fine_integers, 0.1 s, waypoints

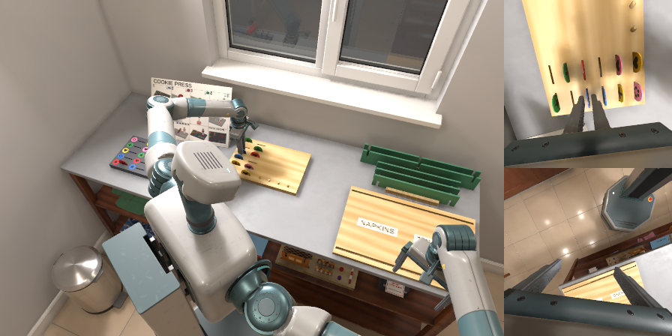R 469 -393 333, 0 0 -100, 0 100 0, 128. L 539 563 46, 0 0 -100, -86 -51 0, 17. Base. Camera -101 -451 1330, 36 53 -77, 80 -60 -4
46939,-39283,33329,4,-31396,-5,12800,53879,56272,4555,-27280,15484,4,1735,0,0,0

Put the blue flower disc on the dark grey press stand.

46937,-39282,33334,8,-31406,-3,12800,53902,56283,4581,-27393,15402,-32,35,-7,-31,2
